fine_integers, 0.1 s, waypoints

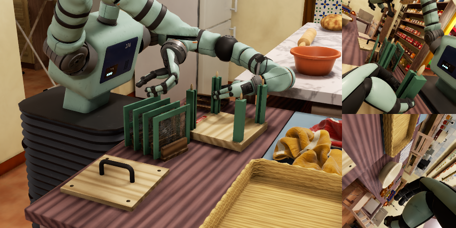R 475 -376 240, -49 -80 -34, 87 -48 -13, 33, tips 12 16 104, 18 62 105, 3 62 105. L 477 57 101, -94 14 -32, 13 99 5, 21, tips 18 -20 105, 14 -52 104, 3 -55 106. Base. Camera 986 -1212 564, -44 82 -37, 88 47 0
47467,-37599,23967,18706,12140,-14196,3278,1244,1646,10447,1752,6186,10523,339,6183,10547,47736,5690,10109,-890,-18964,-1350,2096,1757,-1992,10463,1362,-5224,10375,339,-5471,10590,0,0,0

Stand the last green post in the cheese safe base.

47431,-37524,24022,18700,12122,-14196,3277,1282,1677,10450,1824,6140,10523,343,6177,10551,47721,5739,10830,-743,-19033,-1349,2843,1657,-1492,10363,1262,-5824,10375,339,-6071,10490,39,48,4
